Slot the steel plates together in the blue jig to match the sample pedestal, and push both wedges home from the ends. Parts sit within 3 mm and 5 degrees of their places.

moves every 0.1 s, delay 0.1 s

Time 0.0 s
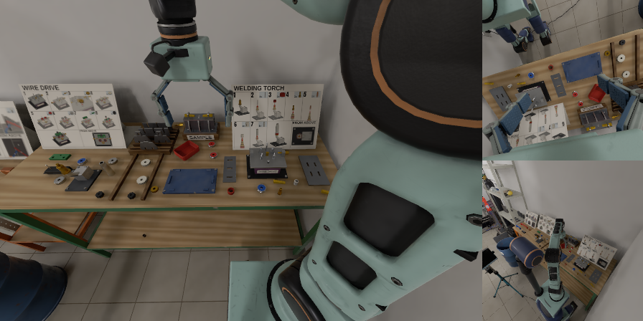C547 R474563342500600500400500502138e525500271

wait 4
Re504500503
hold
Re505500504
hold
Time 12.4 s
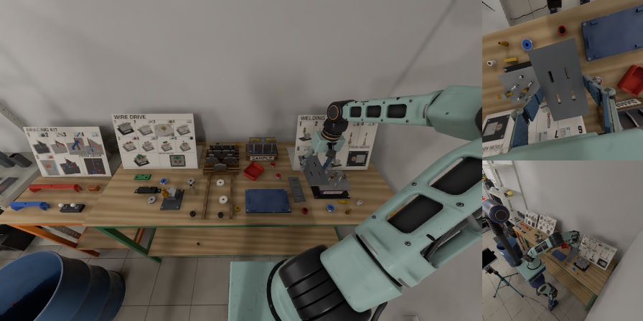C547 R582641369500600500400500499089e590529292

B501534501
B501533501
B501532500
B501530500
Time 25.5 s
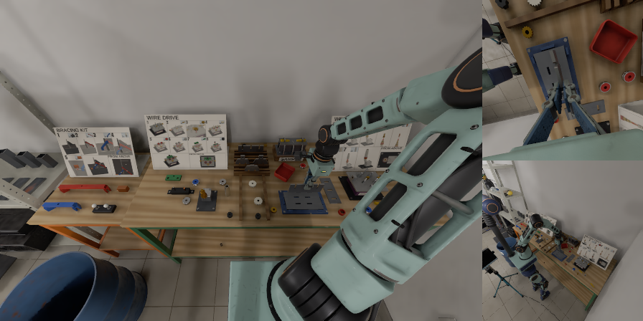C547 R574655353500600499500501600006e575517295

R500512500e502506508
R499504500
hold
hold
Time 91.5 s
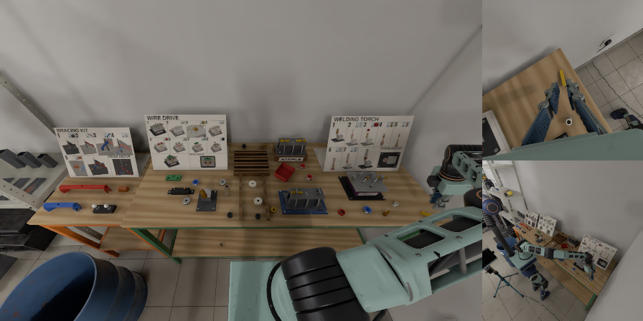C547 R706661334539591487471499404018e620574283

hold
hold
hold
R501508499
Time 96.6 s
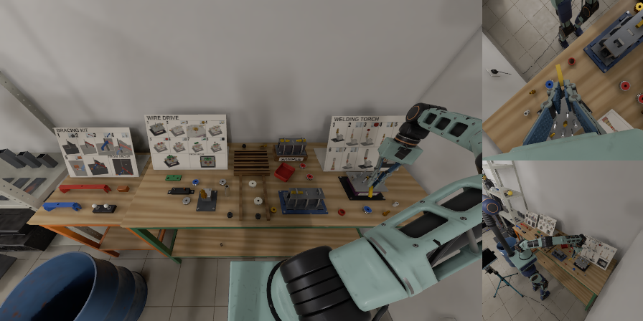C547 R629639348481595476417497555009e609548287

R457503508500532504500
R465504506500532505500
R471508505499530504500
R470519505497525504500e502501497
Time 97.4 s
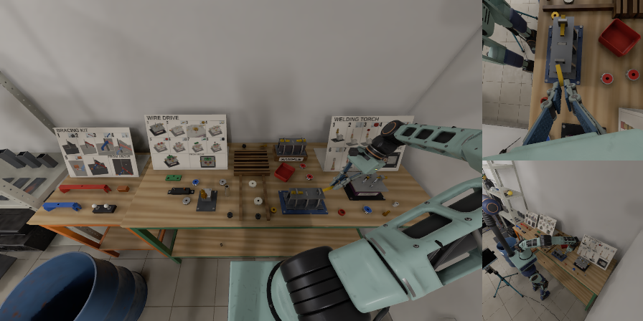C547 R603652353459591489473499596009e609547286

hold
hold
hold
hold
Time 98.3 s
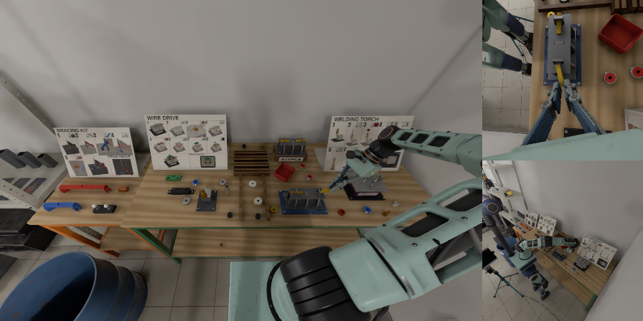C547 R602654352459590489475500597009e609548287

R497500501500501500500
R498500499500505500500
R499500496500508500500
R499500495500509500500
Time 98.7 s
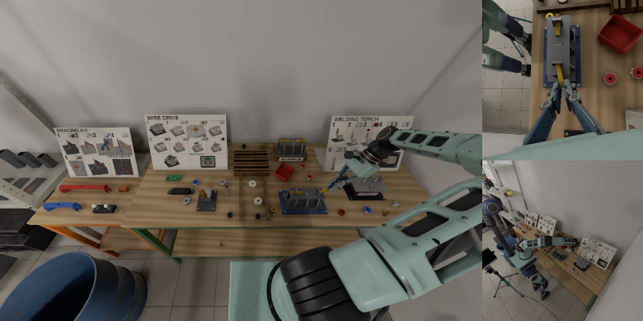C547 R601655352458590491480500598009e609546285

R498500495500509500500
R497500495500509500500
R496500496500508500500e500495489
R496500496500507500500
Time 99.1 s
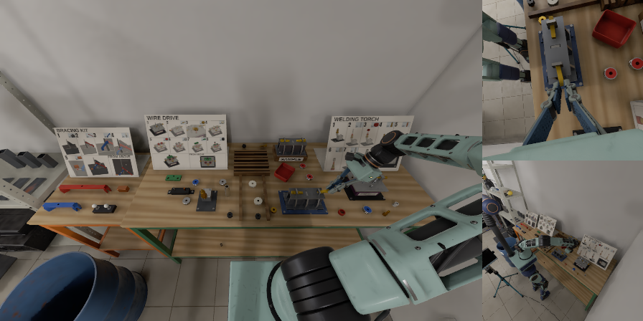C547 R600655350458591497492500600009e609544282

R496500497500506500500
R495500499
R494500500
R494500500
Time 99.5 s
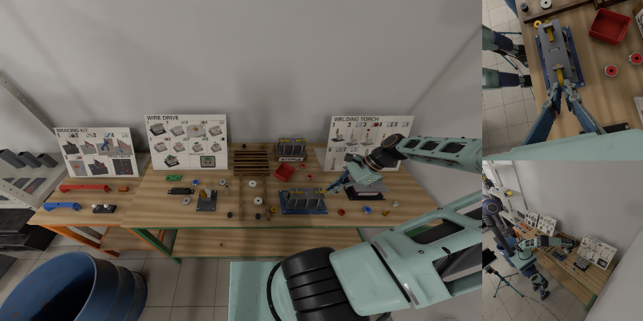C547 R598655349458591500500500600009e608542279

R494500500
R494500500
R494500500
R494500499500500501500
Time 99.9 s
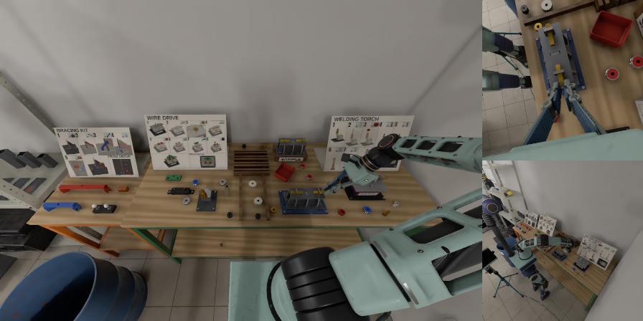C547 R595655349458591500500500600009e607541279

R495500499
R497499500
hold
hold
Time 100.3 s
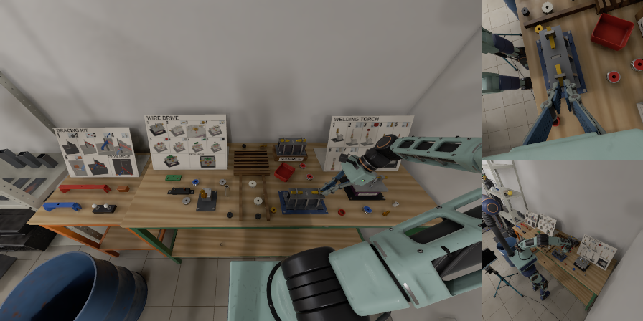C547 R594655349458591500500500600009e607540279

hold
R499498500
R498498500
hold
R498498500
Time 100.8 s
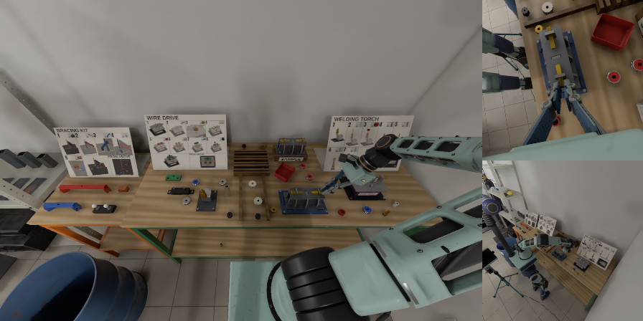C547 R594655349458591500500500600009e607540279

hold
hold
R500499500500500500500
hold
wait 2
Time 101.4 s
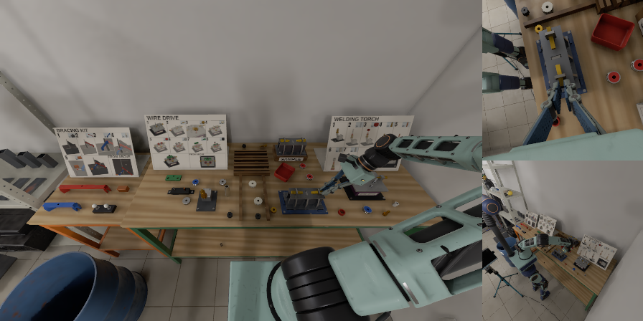C547 R593655349458591500500500600009e607540280

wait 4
R500500500500500500513
hold
hold
hold
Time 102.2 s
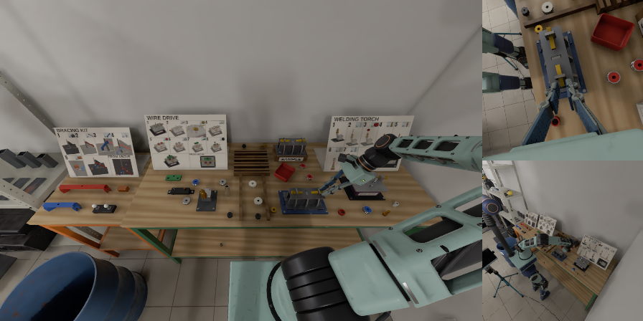C547 R593655349458591500500500600022e607540280

R500500500500500498500
R499500500500500492500
R497499499500500485500
R497499499501500481500
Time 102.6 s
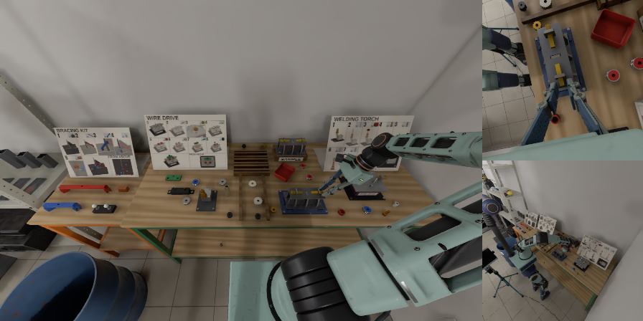C547 R593655349469595500500500600022e601534282

R498500500501500480500
R498500500500500481500
R498499500500500482500
R499499500500500489500
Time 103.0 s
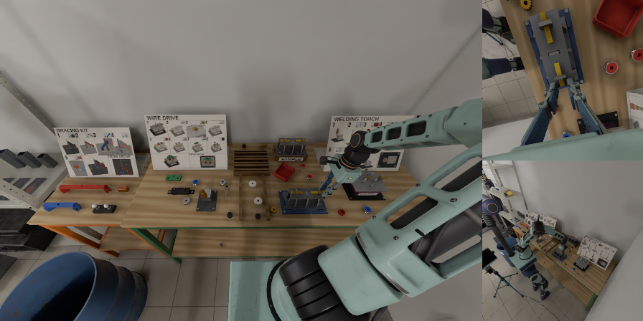C547 R592655349497600500500500600022e586521288

hold
hold
hold
R499502500
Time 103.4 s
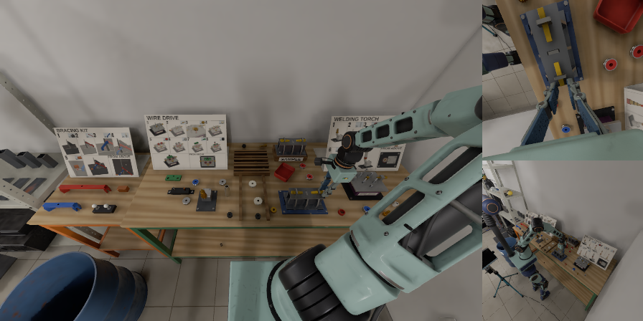C547 R592655349501600500500500600022e584520290

R499504500500500500478e505504500
R500503500e505504500
Re502502500
hold
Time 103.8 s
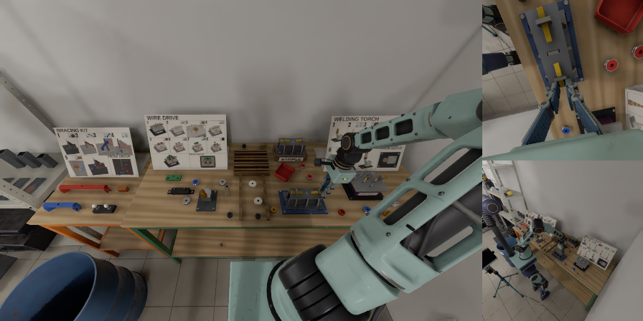C547 R592656349501600500500500600009e585521290

hold
hold
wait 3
R499499500
hold
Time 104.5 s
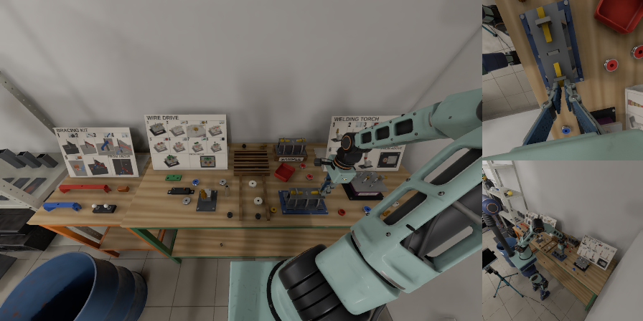C547 R592656349501600500500500600009e585521290

R499499500
hold
hold
R500499500500500501517
hold
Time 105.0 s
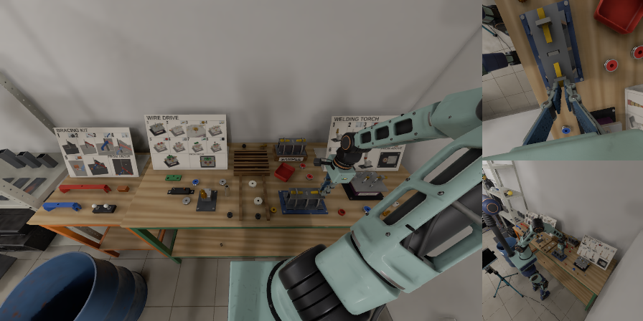C547 R592656349501600500500500600009e584521290

hold
hold
hold
hold
R500495500
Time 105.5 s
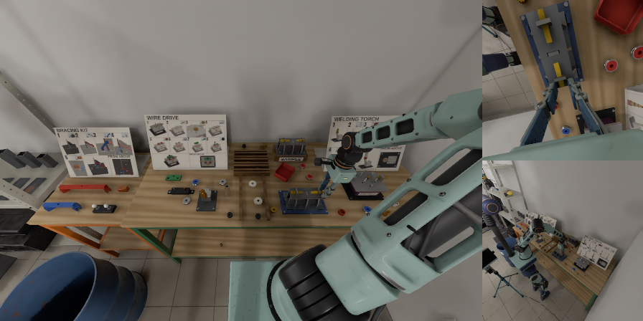C547 R592655349500600500500500600026e585521289

R500486500
R500475498500500500524
R499467496
R500464488
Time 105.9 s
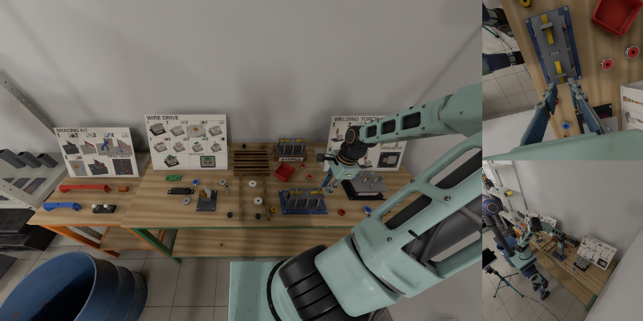C547 R592646348500600501500499600036e580516284

R500464477
R500469465e473478467
R500479456499500500500e470480467
R501487452
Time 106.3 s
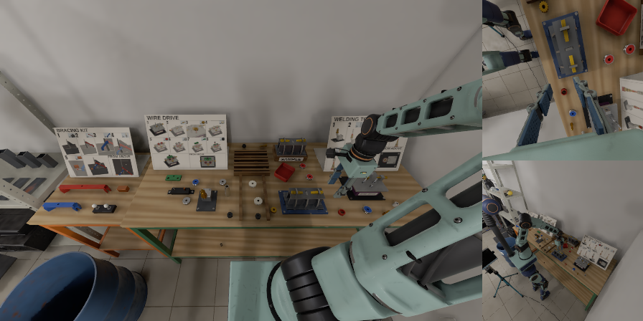C547 R592632335500600501500499600050e568506270

R500490452
R500491460
R500494471
R501497481
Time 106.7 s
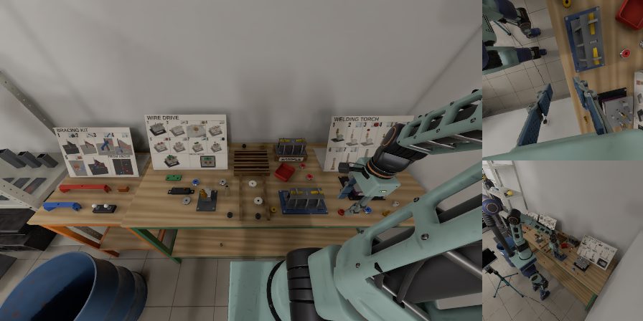C547 R592628317500600501500499600050e551501264

R500499492
hold
hold
hold
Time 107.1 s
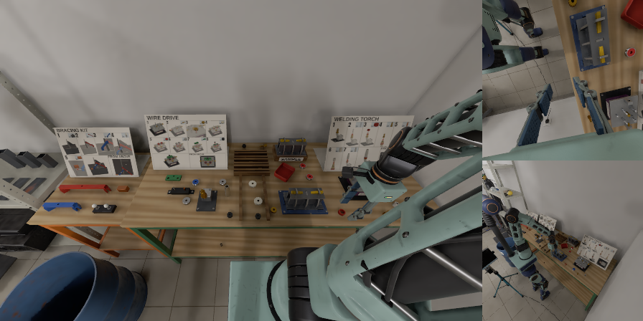C547 R592628315500600500500500600050e549500264

hold
hold
hold
hold
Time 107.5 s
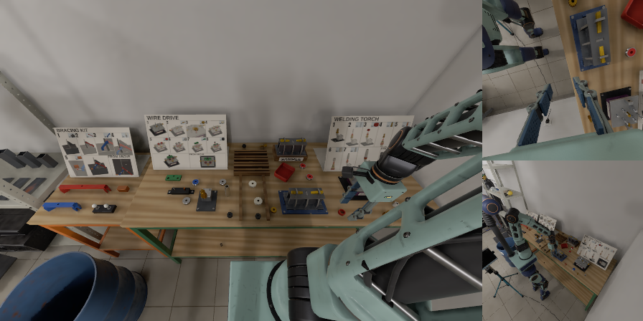C547 R592628315500600500500500600050e550500264

hold
hold
hold
hold
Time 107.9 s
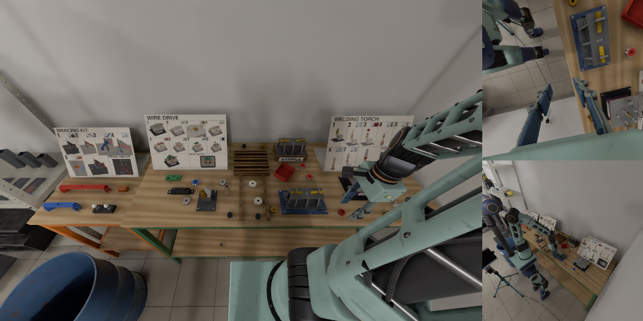C547 R592628315500600500500500600050e550500264

done
